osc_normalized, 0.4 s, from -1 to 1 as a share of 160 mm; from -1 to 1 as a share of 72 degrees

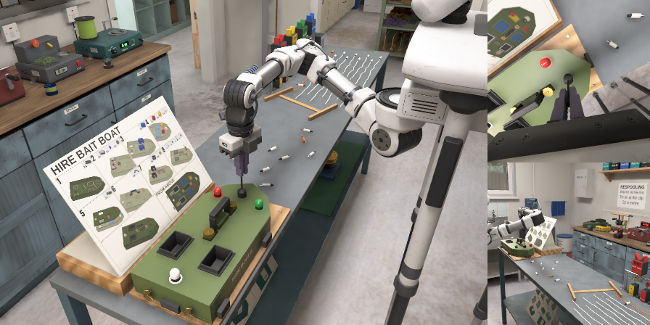R 590 218 169, 0 -1 -100, -31 -95 1, 6. Base. Camera 164 1027 790, 39 -74 -55, -89 -45 -2

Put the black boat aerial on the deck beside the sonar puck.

[0.001, 0.008, -0.001, -0.003, -0.005, -0.638, 0.71, 0.000, 0.000, 0.000]
